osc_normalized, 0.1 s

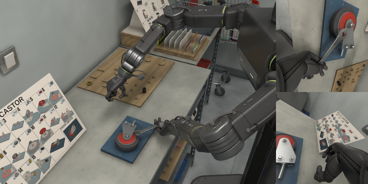R 626 -82 141, 0 0 -100, 90 43 0, 15, tips 14 20 91, 14 59 91, 5 36 62, -9 34 56, -18 33 50. L 448 -20 73, 33 -94 -4, -12 -8 99, 0, tips 15 -52 99, 22 -43 104, 4 -34 101, -8 -36 47, -18 -35 43. Base. Camera 580 904 938, -4 -79 -61, -100 5 0

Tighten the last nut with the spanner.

[0.000, 0.000, 0.000, 0.000, 0.000, 0.000, 0.62, 0.000, 0.000, 0.000, 0.000, 0.000, 0.000, 0.000, 0.000, 0.000, 0.000, 0.000, 0.000, 0.000, 0.000, 0.000, 0.021, 0.025, 0.001, 0.000, 0.000, 0.000, 0.99, 0.000, 0.000, 0.000, 0.000, 0.000, 0.000, 0.000, 0.000, 0.000, 0.000, 0.000, 0.000, 0.000, 0.000, 0.000, 0.000, 0.000, 0.000]
